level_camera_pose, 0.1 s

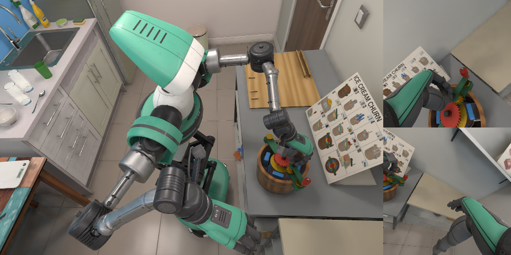R 18 571 128, 0 100 0, 94 0 -33, 96, tips 15 -12 123, 21 106 124, 4 106 125, -13 107 122, -28 104 102. L 285 776 392, -5 100 -6, -98 -3 22, 0, tips 16 -41 123, 23 -54 125, 6 -53 122, -10 -41 60, -22 -41 55. Base. Camera 1004, -10 80 60, 99 13 0
R505643282500600500594500467096t500500500i500500500m500500500r500500500l500500500 L571694348495600494402497522000t500500500i500500500m500500500r500500500l500500500 B500500500

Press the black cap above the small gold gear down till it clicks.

L571699348496600495402498522000t500496499i500501500m500499501l501501501
